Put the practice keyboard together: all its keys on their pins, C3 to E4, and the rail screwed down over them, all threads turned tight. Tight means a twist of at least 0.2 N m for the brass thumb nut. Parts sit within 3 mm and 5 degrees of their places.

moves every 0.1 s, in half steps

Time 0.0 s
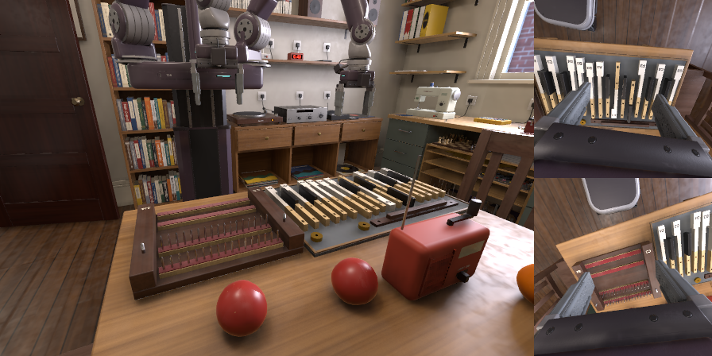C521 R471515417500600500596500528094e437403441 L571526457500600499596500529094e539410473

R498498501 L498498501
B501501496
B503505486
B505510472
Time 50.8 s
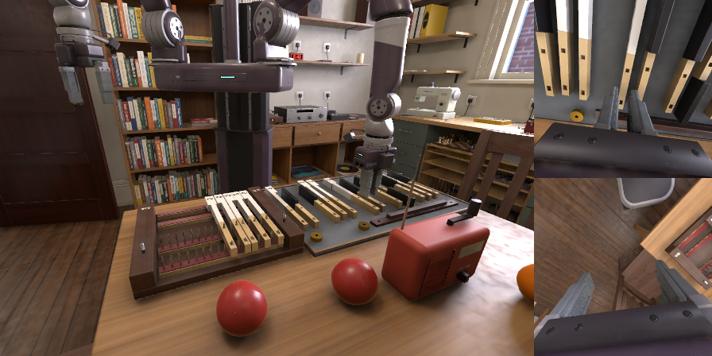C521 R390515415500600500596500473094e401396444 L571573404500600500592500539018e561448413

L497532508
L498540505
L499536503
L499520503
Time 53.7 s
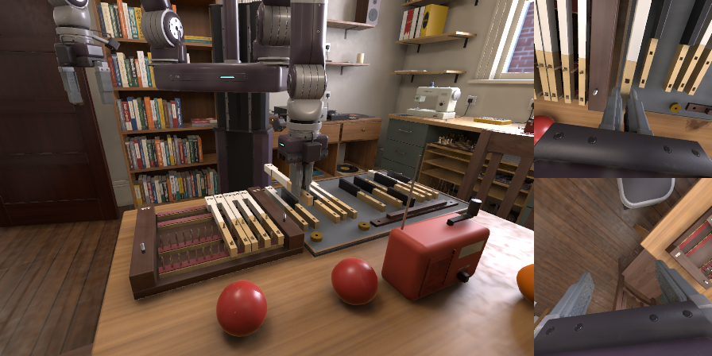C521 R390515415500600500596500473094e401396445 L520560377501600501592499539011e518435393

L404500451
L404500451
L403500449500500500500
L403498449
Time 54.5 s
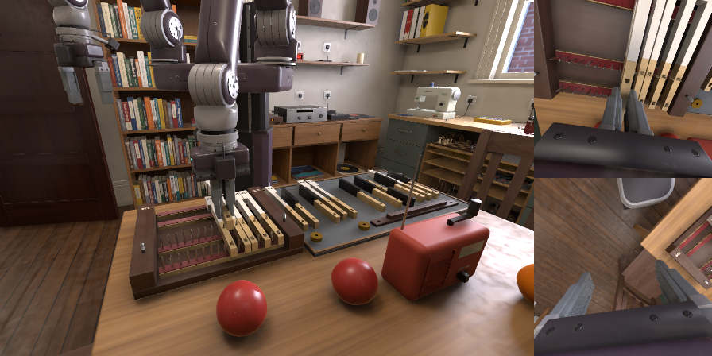C521 R389515415500600500596500473094e401396445 L478562355501600501592499539011e489444388

L458524479
L482512491499500503500
hold
hold
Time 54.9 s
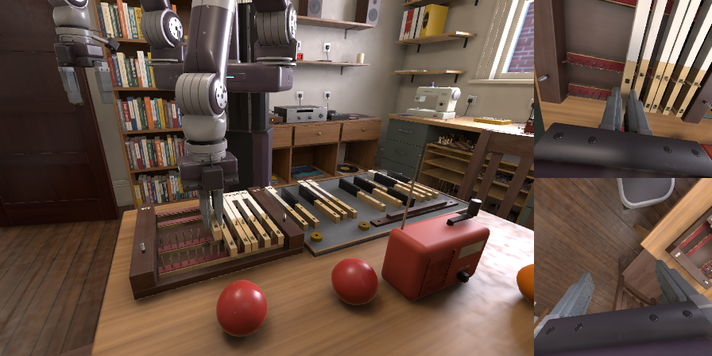C521 R389515415500600500596500473094e401396445 L475565353499600501592500540011e486448387

hold
hold
L500508500
L501518502
L501520502
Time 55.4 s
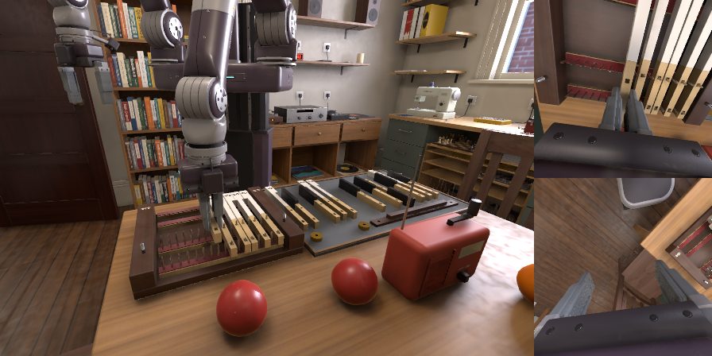C521 R389515415500600500596500473094e401396445 L475567353499600501592500540011e486450386

L501520502
L501522502
L502526504
L501528502
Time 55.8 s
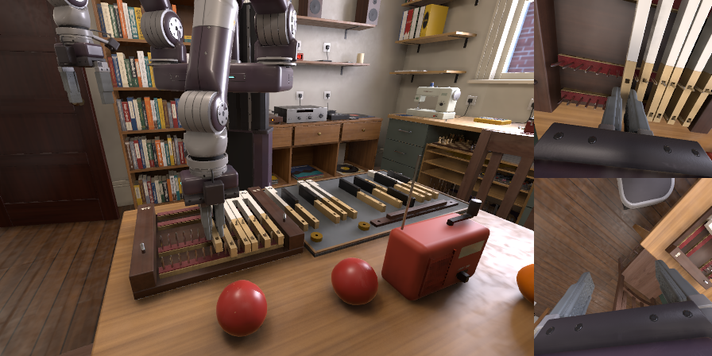C521 R389515415500600500596500473094e401396445 L475572353499600501592500540011e486455386

L501528502
L501518502
hold
hold
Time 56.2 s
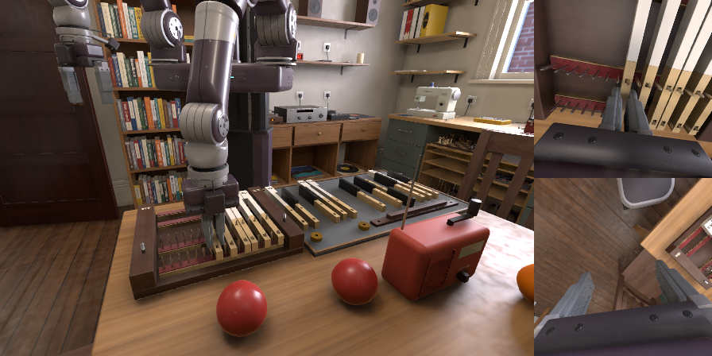C521 R389515415500600500596500473094e401396445 L475576353499600501592501540011e486459385

hold
L501502502500500500510
L501502502500500500507
hold
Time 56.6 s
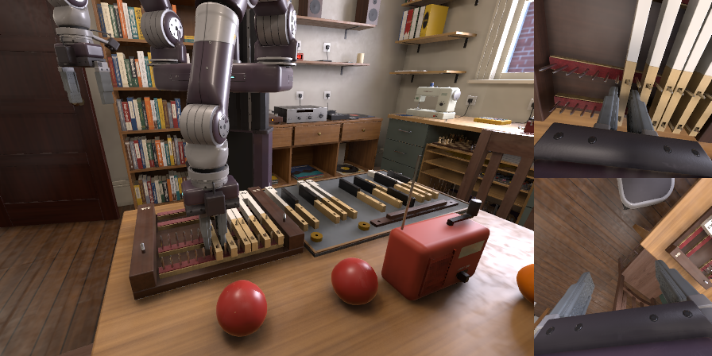C521 R389515415500600500596500473094e401396445 L475577353499600501592500540018e486459385

L501498502
L501490502
L501464502
L505436504499500498500
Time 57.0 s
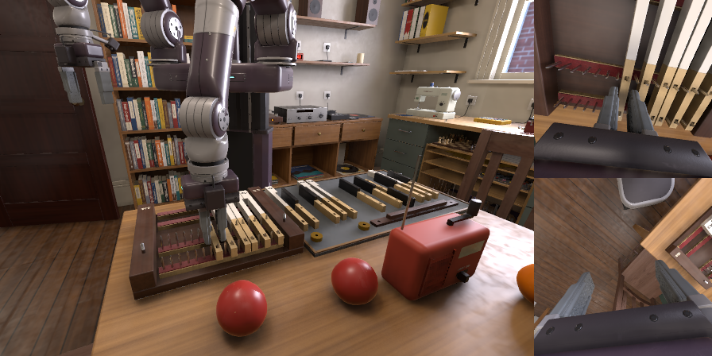C521 R389515415500600500596500473094e401396445 L475572353499600501592501540018e486456385

L526430516
L551442532
L574468547
L590488555
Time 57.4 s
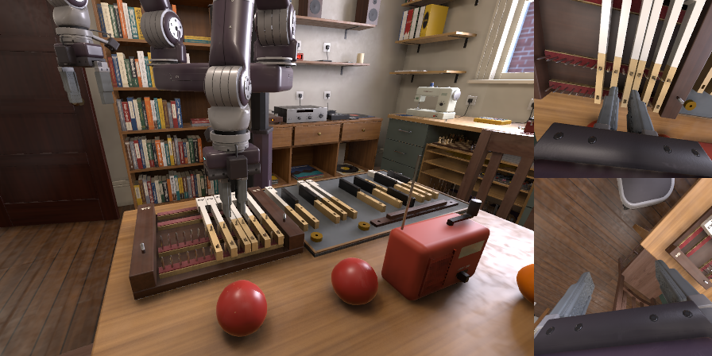C521 R389515415500600500596500473094e401396445 L487562360500600500592500540018e492443388

L597498560
L596498562
L595498561
L595498561
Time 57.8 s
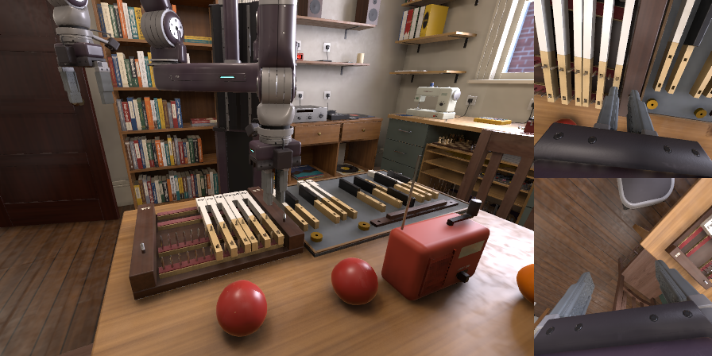C521 R390515415500600500596500473094e401396445 L507562372500600500592500540018e506438390

L595498561
L597498560500500500500e580494523
Re499502498 L597498560e580498537
Re498500496 L596498558e580500548
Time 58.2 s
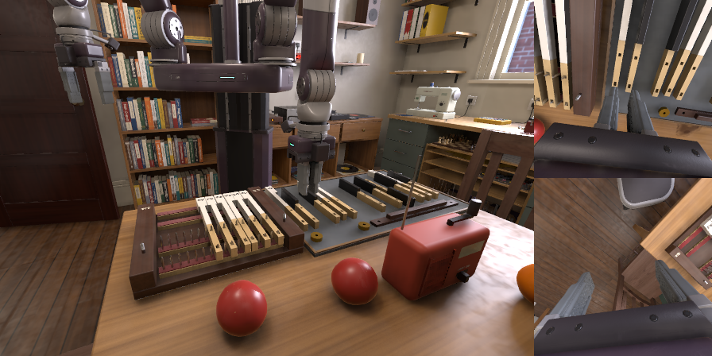C521 R390515415500600500596500473094e401396445 L528562384500600500592500539018e523436395

Re496498497 L597498560e576502555
L596500558e578502554
Re500498500 L591510556e571514553
Re499500498 L583524551e562528549
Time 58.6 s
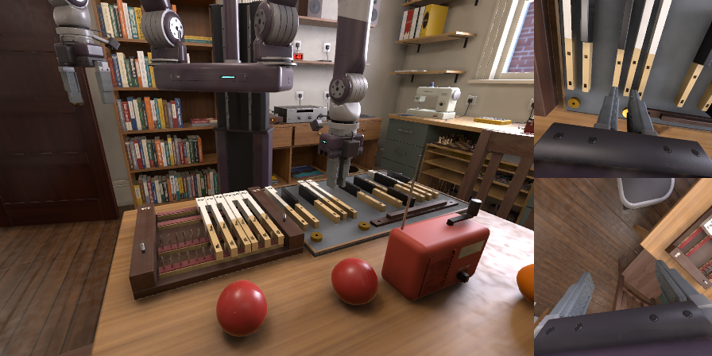C521 R390515415500600500596500473094e401396444 L548564396500600500592500540018e540438405

Re499498498 L560546536e545548535
Re499498498 L534560523e526562520
L515542512e509544509
Le502516504
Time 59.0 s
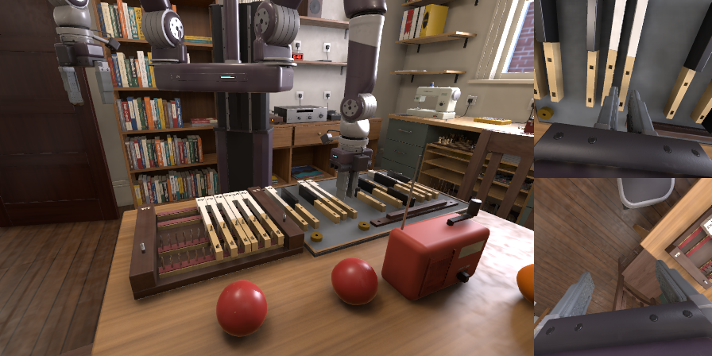C521 R390515415500600500596500473094e401396444 L554574400500600500592500540018e547448410

L501498502
hold
L501502502
L501516502
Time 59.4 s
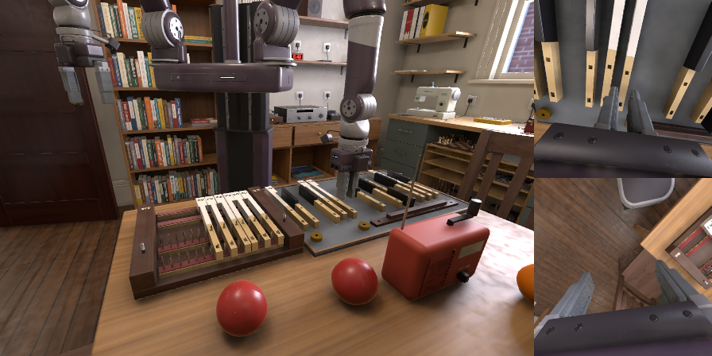C521 R390515415500600500596500473094e401396444 L554574400500600500592500540018e547448410

Re499500498 L499530503e499532503
Re499498498 L499538503e494540505
Re499498498 L499536503e497538504
L499520503
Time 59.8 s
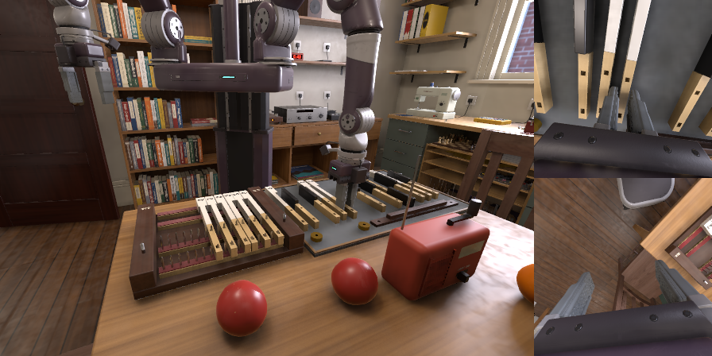C521 R390515415500600500596500473094e401396444 L555581400500600500592500540018e546456411

hold
hold
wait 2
L500498500500502500482
hold
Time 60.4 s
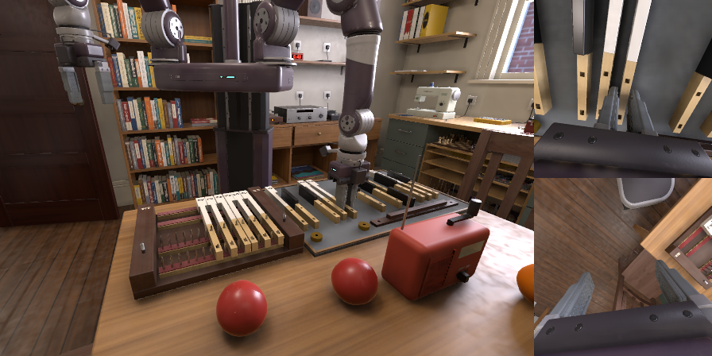C521 R390515415500600500596500473094e401396444 L555582400500600500592500539011e546456411

L498500501500500500500
hold
L499480503
L499450503
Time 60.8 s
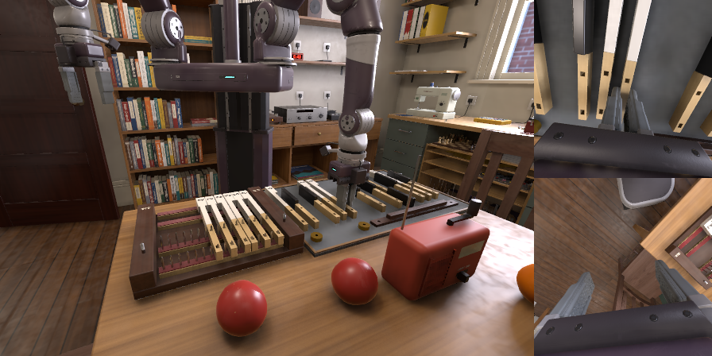C521 R390515415500600500596500473094e401396444 L555582400500600500592500539011e546455411

L496422500
L489408497
L469418485
L442442467
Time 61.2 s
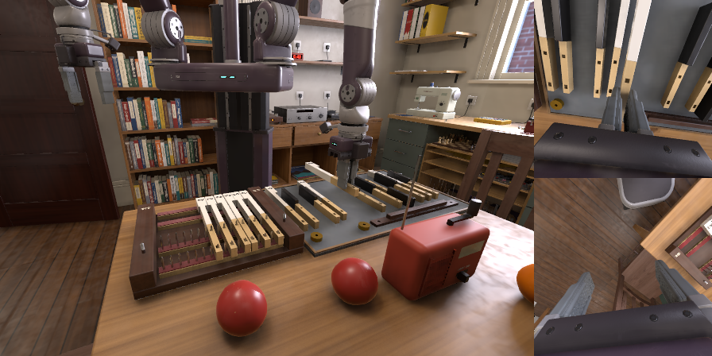C521 R390515415500600500596500473094e401396444 L552564399501600500592500539011e541439413

L419468454
L409488448
L406498446
L403500445
